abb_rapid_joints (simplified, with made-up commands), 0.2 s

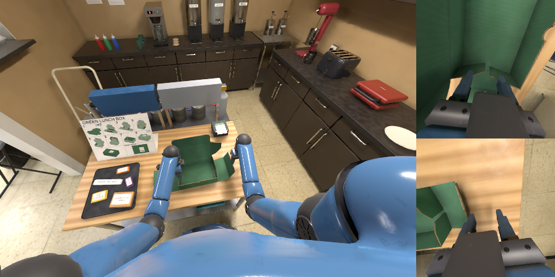R joints 9 10 91 0 -101 -10, 492 -280 92, 0 0 -100, 2 -100 0, 47. L joints -16 12 87 0 -99 -72, 491 94 87, 0 0 -100, -100 -2 0, 56. Torso joints 798. Base. Camera 98 -16 897, 60 -11 -79, -19 -98 0
T_ROB_R: MoveAbsJ [8.6,10.1,90.7,-0.1,-100.7,-9.9], v10, fine, tool0;
T_ROB_R: g_MoveTo 47.5;
T_ROB_L: MoveAbsJ [-16.3,12.0,87.1,0.0,-99.1,-72.3], v10, fine, tool0;
T_ROB_L: g_MoveTo 56.0;
Set_torso [797.9];
Set_base [0.0,0.0,0.0];

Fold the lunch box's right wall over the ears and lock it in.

T_ROB_R: MoveAbsJ [4.3,10.3,93.9,0.4,-104.4,-5.5], v200, fine, tool0;
T_ROB_R: g_MoveTo 78.5;
T_ROB_L: MoveAbsJ [-15.9,12.7,84.1,0.2,-97.8,-72.7], v60, fine, tool0;
T_ROB_L: g_MoveTo 57.6;
Set_torso [797.0];
